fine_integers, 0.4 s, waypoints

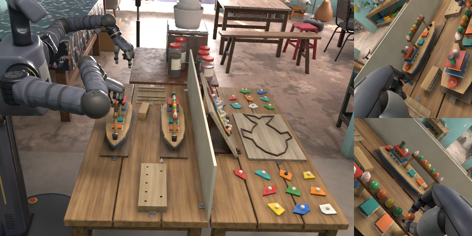R 407 -47 195, 3 0 -100, 98 18 3, 3, tips 16 34 124, 16 60 126, 7 45 63, -10 43 56, -22 42 51. L 435 313 242, 0 0 -100, -77 64 0, 47, tips 15 -4 124, 15 -89 125, 7 -43 74, -10 -40 66, -21 -39 59. Camera 467 -1463 914, 13 87 -48, 99 -11 6
40679,-4654,19461,19918,24017,352,330,1595,3394,12408,1616,5977,12564,650,4471,6306,-994,4319,5553,-2187,4197,5082,43481,31271,24247,-13277,28434,34,4693,1488,-407,12430,1512,-8896,12526,662,-4305,7426,-973,-4001,6592,-2147,-3928,5945

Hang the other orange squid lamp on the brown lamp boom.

40687,-4802,19205,19915,24016,359,0,1822,5006,11889,1855,4320,11973,648,4482,6312,-1013,4347,5532,-2120,4101,5153,43506,31287,24273,-13448,28339,18,4638,1484,-419,12432,1515,-8916,12525,664,-4330,7392,-980,-4065,6505,-2080,-3916,5809
